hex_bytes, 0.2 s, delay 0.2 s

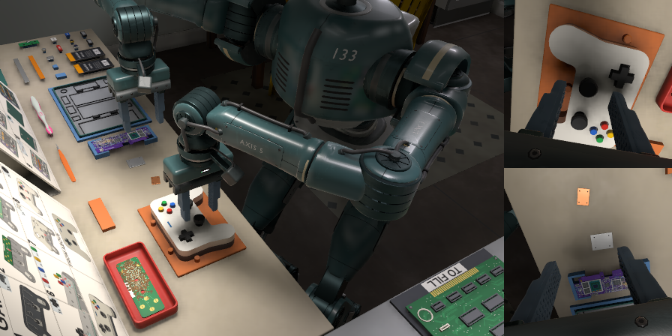R -192 604 865, 0 100 0, -85 0 -53, 60. L -62 651 665, 0 100 -1, -85 -1 -53, 45. Base. Camera 725, 3 64 77, 100 -5 0

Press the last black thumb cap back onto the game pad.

80080080080080080072E8FB7E8647800800800736800800800
